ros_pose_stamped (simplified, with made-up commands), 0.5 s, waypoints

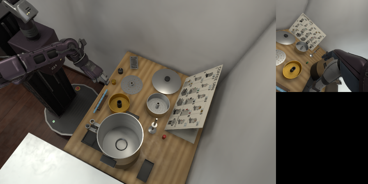R 426 -48 386, 0 1 -100, 100 0 0, 81, tips 13 -11 103, 20 89 104, 5 90 105, -8 33 56, -18 33 50. Base. Camera 762 -409 1152, -16 44 -88, 90 43 5
pose: {position: {x: 0.4258, y: -0.0476, z: 0.3857}, orientation: {x: -0.707, y: -0.707, z: -0.003, w: 0.001}}
gripper: {position: 0.0806}
thumb: {thumb_x: 0.0126, thumb_y: -0.0106, thumb_z: 0.1032}
index: {index_x: 0.0199, index_y: 0.0889, index_z: 0.1043}
middle: {middle_x: 0.0052, middle_y: 0.0896, middle_z: 0.1053}
ring: {ring_x: -0.0085, ring_y: 0.0332, ring_z: 0.0565}
little: {little_x: -0.0175, little_y: 0.0326, little_z: 0.0505}
base: {forward: 0.0000, left: 0.0000, turn_left: 0.000}

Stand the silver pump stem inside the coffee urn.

pose: {position: {x: 0.4285, y: -0.0438, z: 0.3848}, orientation: {x: -0.707, y: -0.707, z: 0.000, w: 0.001}}
thumb: {thumb_x: 0.0125, thumb_y: -0.0103, thumb_z: 0.1033}
index: {index_x: 0.0200, index_y: 0.0889, index_z: 0.1043}
middle: {middle_x: 0.0048, middle_y: 0.0896, middle_z: 0.1053}
ring: {ring_x: -0.0085, ring_y: 0.0333, ring_z: 0.0560}
little: {little_x: -0.0172, little_y: 0.0326, little_z: 0.0504}
base: {forward: 0.0815, left: 0.0807, turn_left: -0.051}
